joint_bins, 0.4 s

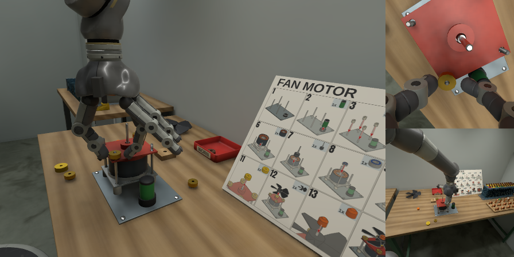R joints 37 27 -21 98 -5 64 -40, 400 -449 912, 3 -3 -100, 77 -63 4, 30, tips 0 -28 176, 30 123 158, 0 25 178, -30 124 157. Torso joints 658. Camera 223 -852 1111, 66 67 -33, 73 -69 5

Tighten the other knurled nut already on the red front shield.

128 128 128 128 128 128 128 44 128 127 128 128 128 128 128 125 128 128 128 128 128
